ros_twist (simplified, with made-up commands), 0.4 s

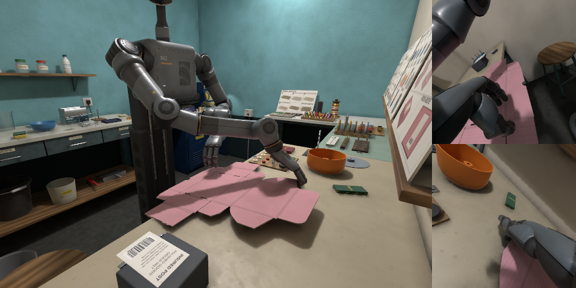R 646 32 836, -13 -3 -99, 96 25 -13, 0, tips 67 95 80, 27 81 105, 6 85 111, -16 79 106. L 338 -18 861, 3 -9 -100, -34 93 -10, 43, tips 17 -17 124, 26 -76 124, 6 -77 124, -15 -77 121. Base. Camera 877 -663 1204, -59 75 -30, 79 62 -1

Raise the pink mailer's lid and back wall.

right_twist: {linear: {x: 0.000, y: 0.000, z: 0.000}, angular: {x: 0.00, y: 0.00, z: 0.00}}
right_gripper: {position: 0.000}
right_thumb: {thumb_x: 0.000, thumb_y: 0.000, thumb_z: 0.000}
right_index: {index_x: 0.000, index_y: 0.000, index_z: 0.000}
right_middle: {middle_x: 0.000, middle_y: 0.000, middle_z: 0.000}
right_ring: {ring_x: 0.000, ring_y: 0.000, ring_z: 0.000}
left_twist: {linear: {x: 0.137, y: 0.162, z: 0.014}, angular: {x: 0.11, y: 0.02, z: 0.01}}
left_gripper: {position: 0.043}
left_thumb: {thumb_x: 0.000, thumb_y: 0.000, thumb_z: 0.000}
left_index: {index_x: 0.000, index_y: 0.000, index_z: 0.000}
left_middle: {middle_x: 0.000, middle_y: 0.000, middle_z: 0.000}
left_ring: {ring_x: 0.000, ring_y: 0.000, ring_z: 0.000}
cmd_vel: {linear: {x: 0.000, y: 0.000}, angular: {z: 0.000}}
